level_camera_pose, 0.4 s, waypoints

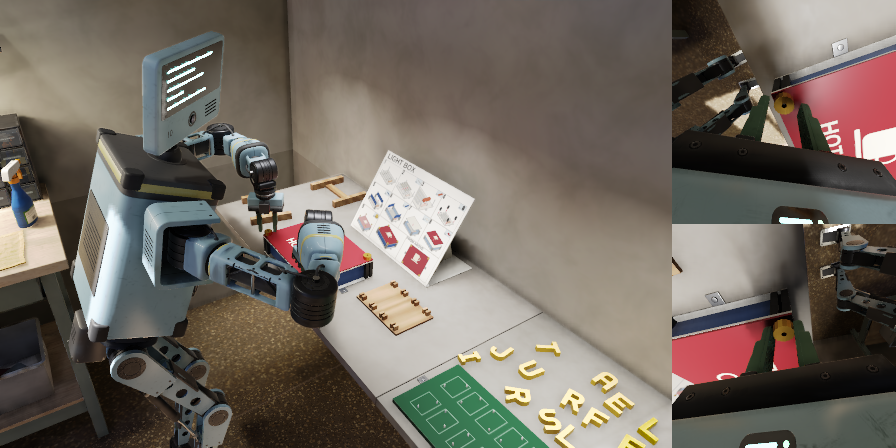R -70 892 1203, -14 97 22, -85 0 -52, 25. L -220 882 1445, 0 100 0, 100 0 -2, 37. Base. Camera 1842, 0 51 86, 100 -1 0
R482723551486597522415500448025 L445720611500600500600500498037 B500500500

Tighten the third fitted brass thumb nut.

R482723551486597522415500448000 L445723611500600500600500497037
